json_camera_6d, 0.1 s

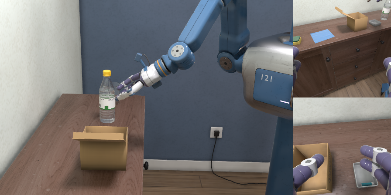R -84 -14 1138, -83 50 24, 6 -35 93, 56, tips 0 -37 145, 12 36 147, -12 36 146. L 355 119 753, -89 19 42, 38 -21 90, 126, tips 0 75 145, 12 -74 147, -12 -74 147. Camera 1379, 3 -94 -34
{"right": {"position": [-0.084, -0.014, 1.138], "rotation": [-0.553, -0.791, -0.262, 0.058, -0.350, 0.935], "gripper": 0.056, "thumb": [0.000, -0.037, 0.145], "index": [0.012, 0.036, 0.147], "middle": [-0.012, 0.036, 0.146]}, "left": {"position": [0.355, 0.119, 0.753], "rotation": [-0.257, -0.960, -0.110, 0.383, -0.206, 0.901], "gripper": 0.126, "thumb": [0.000, 0.075, 0.145], "index": [0.012, -0.074, 0.147], "middle": [-0.012, -0.074, 0.147]}}

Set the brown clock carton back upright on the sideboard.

{"right": {"position": [-0.074, -0.022, 1.146], "rotation": [-0.554, -0.791, -0.261, 0.062, -0.352, 0.934], "gripper": 0.056, "thumb": [0.000, -0.037, 0.145], "index": [0.012, 0.036, 0.146], "middle": [-0.012, 0.036, 0.146]}, "left": {"position": [0.354, 0.119, 0.753], "rotation": [-0.258, -0.960, -0.110, 0.381, -0.206, 0.901], "gripper": 0.126, "thumb": [0.000, 0.075, 0.145], "index": [0.012, -0.074, 0.147], "middle": [-0.012, -0.074, 0.147]}}
